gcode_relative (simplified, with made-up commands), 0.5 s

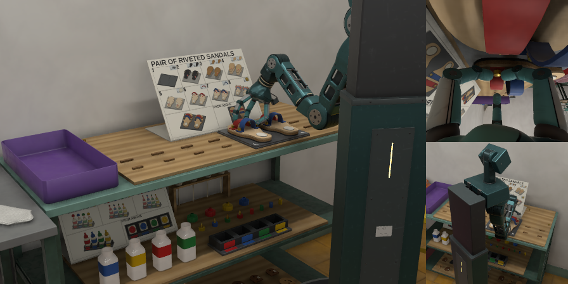R 393 305 50, -28 43 -86, -96 -11 26, 47, tips 0 -17 138, 15 9 137, -54 31 151. Base. Camera -1528 593 636, 94 -8 -32, -9 -100 -1

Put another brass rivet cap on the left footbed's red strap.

G91 G1 X0.0 Y0.0 Z0.0 A0.0 B0.0 C0.0 S56.8
M100 (thumb) 0.0 -7.8 3.4
M100 (index) 5.5 2.6 3.0
